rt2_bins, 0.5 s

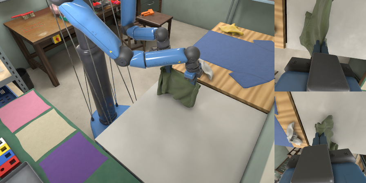R 551 140 353, 10 30 -95, -3 -95 -31, 6. L 389 153 353, 33 -1 -94, -5 -100 -1, 8. Base. Camera 755 -623 1047, -43 54 -72, 80 60 -3

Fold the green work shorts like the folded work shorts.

0 127 94 104 131 132 128 243 127 94 104 128 135 127 240 128 128 128
